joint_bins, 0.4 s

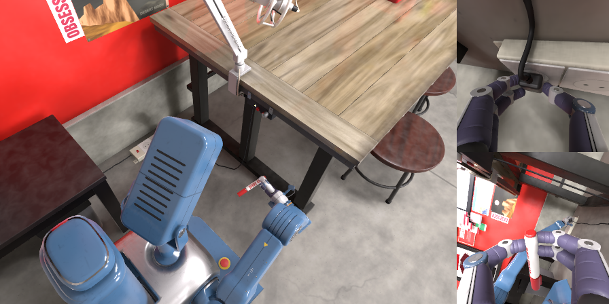R joints 131 -4 102 101 -94 6, 542 28 415, 9 99 10, 38 6 -92, 11, tips 0 -16 129, 12 12 129, -12 12 129. L joints 79 37 31 -81 -19 31, 587 766 59, 31 73 -62, -95 23 -20, 28, tips 0 22 144, 12 -25 147, -12 -19 146. Torso joints 15. Camera -26 -311 1491, 43 40 -81, 71 -70 3

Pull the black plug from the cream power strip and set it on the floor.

127 127 127 128 129 129 0 128 128 128 128 128 128 128 128 128 141 131 142 111 126 138 25 128 128 128 128 127 129 128 129 127 128
